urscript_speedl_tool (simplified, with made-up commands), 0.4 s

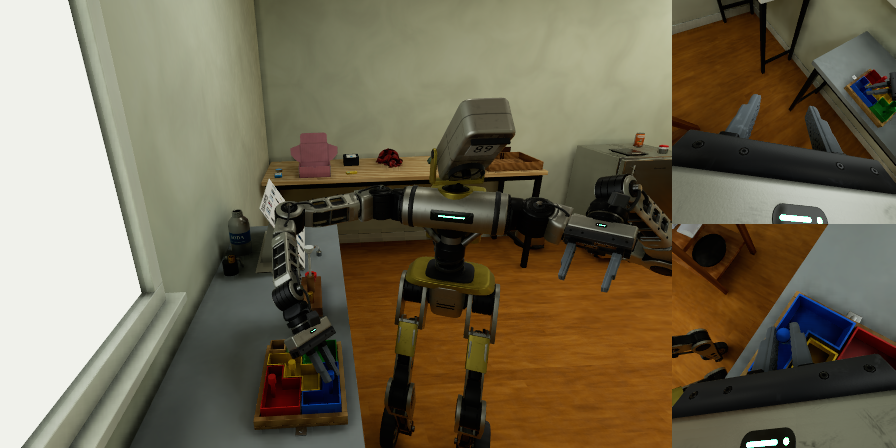R -32 664 708, 47 75 -47, -69 -1 -72, 17. L 458 383 640, -51 65 -57, -74 1 67, 60. Base. Camera 735, -1 37 93, 100 3 0

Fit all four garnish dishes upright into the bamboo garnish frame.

right: speedl(in_tool([-0.004, 0.001, 0.002, 0.00, 0.00, 0.00]), a=5)
right: rq_move(191)
left: speedl(in_tool([0.000, 0.000, 0.000, 0.00, 0.00, 0.00]), a=5)
left: rq_move(117)
set_base([0.000, 0.000, 0.000])
